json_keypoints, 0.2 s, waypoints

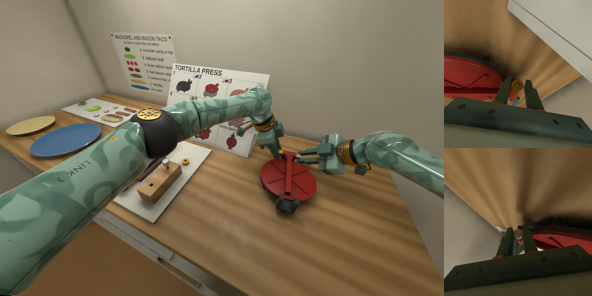R 640 -182 40, 47 59 -66, -86 13 -50, 19. L 653 -100 43, 9 -49 -87, 97 -15 18, 28. Base. Head 11 40. Camera 202 16 405, 76 15 -64, 19 -98 0
{"right": {"points": [582.9, -252.7, 118.9, 656.1, -184.8, 49.6, 622.9, -179.8, 30.3]}, "left": {"points": [641.8, -41.0, 147.3, 676.1, -103.3, 47.8, 629.0, -96.3, 38.9]}, "base": [0.0, 0.0, 0.000], "head": [0.192, 0.690]}

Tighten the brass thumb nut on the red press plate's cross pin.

{"right": {"points": [596.3, -254.2, 125.5, 648.6, -183.3, 43.4, 630.1, -180.6, 36.4]}, "left": {"points": [631.0, -39.3, 144.8, 661.6, -101.2, 46.2, 642.6, -98.3, 40.5]}, "base": [0.0, -0.1, 0.000], "head": [0.190, 0.691]}
